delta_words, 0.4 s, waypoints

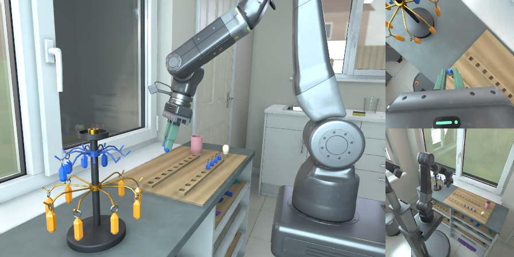R -68 202 771, -25 96 -11, -39 0 92, 16. Base. Camera 381, 1 19 98, 100 -3 0

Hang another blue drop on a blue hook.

R left 68 up 34 near 104 tipnear 2 ccw 24 tipleft 3 close 16 B500500500
